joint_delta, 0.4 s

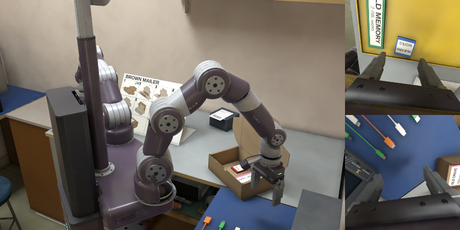R joints 19 14 24 102 1 39 -21, 405 -306 141, 1 0 -100, -3 100 0, 92. L joints 92 44 15 74 0 47 -146, 46 677 75, 0 0 -100, 81 59 1, 74. Torso joints 670. Camera -271 -989 874, 40 81 -44, 90 -44 -1

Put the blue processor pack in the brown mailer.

R500500501501499498501500 L503525491473495501493500
